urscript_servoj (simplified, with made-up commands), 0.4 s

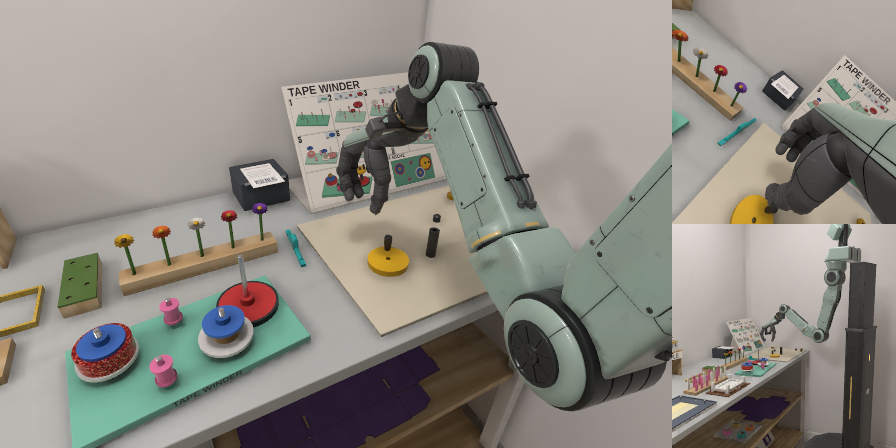R joints -4 8 118 11 -91 -14, 577 92 147, 0 1 -100, 93 36 0, 43, tips 19 25 149, 31 87 150, 8 88 150, -13 49 79. Torso joints 737. Base. Camera -12 271 483, 82 -18 -54, -21 -98 0
servoj([-0.0713, 0.1408, 2.0666, 0.1845, -1.5871, -0.2365])
rq_move(159)
set_thumb([0.019, 0.025, 0.149])
set_index([0.031, 0.087, 0.150])
set_middle([0.008, 0.088, 0.150])
set_ring([-0.013, 0.049, 0.079])
set_torso([0.737])
set_base([0.000, 0.000, 0.0000])

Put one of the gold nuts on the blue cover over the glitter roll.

servoj([0.0830, 0.2407, 1.9267, 0.1833, -1.5458, -0.2548])
rq_move(161)
set_middle([0.008, 0.087, 0.150])
set_ring([-0.013, 0.049, 0.081])
set_base([0.000, 0.000, -0.0001])
